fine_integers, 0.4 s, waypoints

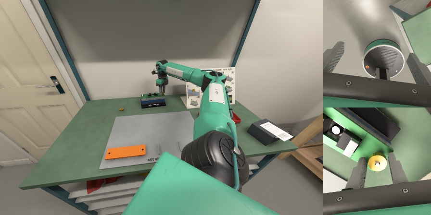R 508 -741 98, -1 0 -100, 1 -100 0, 37. L 670 208 326, 0 0 -100, 0 -100 0, 110. Base. Head -58 36. Camera 101 -77 510, 43 -69 -59, -85 -53 0
50818,-74094,9753,31402,155,-101,3733,67042,20846,32579,-31404,-18,43,11000,0,0,0,-10130,6232

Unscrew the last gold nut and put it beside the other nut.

50765,-74166,9692,31419,171,-86,33,66978,20870,32612,-31415,-19,26,11000,5,-7,9,-10126,6232
